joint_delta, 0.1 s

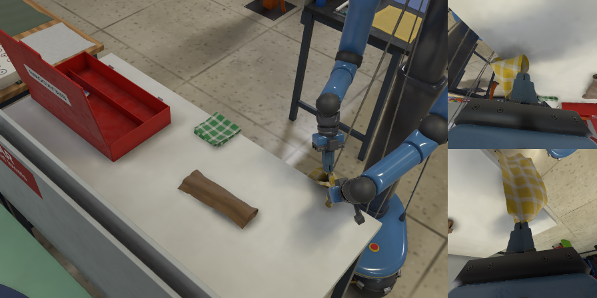R joints -19 -9 111 16 -81 -38, 417 -37 116, 25 37 -90, -84 55 -1, 3. L joints -10 21 65 32 -100 -112, 481 28 83, -31 -48 -82, 84 -55 1, 2. Torso joints 827. Base. Camera 1457 400 1305, -52 -46 -72, -68 74 3

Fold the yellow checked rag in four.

R490502517505490484503 L488497553460503552499 B500500500
